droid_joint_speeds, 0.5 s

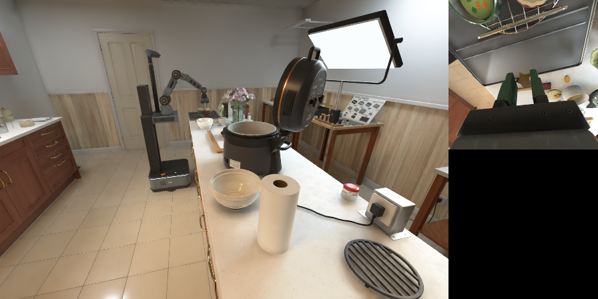R joints 12 24 102 0 53 -95, 506 -93 133, 1 0 -100, 99 -12 1, 26. Torso joints 568. Base. Camera 204 -2320 545, 21 89 -40, 97 -24 -1

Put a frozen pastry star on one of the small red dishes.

[-0.53, -0.20, 0.17, 0.00, 0.04, 0.38, 0.74, 0.000, 0.000, 0.000, 0.000]
